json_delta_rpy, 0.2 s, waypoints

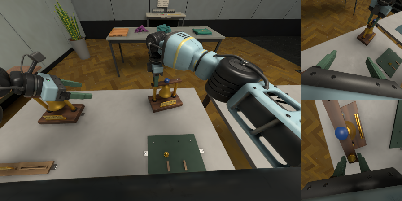R 632 -50 1008, -1 0 -100, -99 -13 1, 35. L 487 261 1087, 53 -55 -64, -72 -70 1, 90. Base. Camera 166 -3 1364, 67 -3 -74, -4 -100 0

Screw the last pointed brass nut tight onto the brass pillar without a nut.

{"right": {"position": {"x": 0.0, "y": 0.0, "z": 1.0}, "rotation": {"roll": 0.0, "pitch": 0.0, "yaw": -0.2}}}
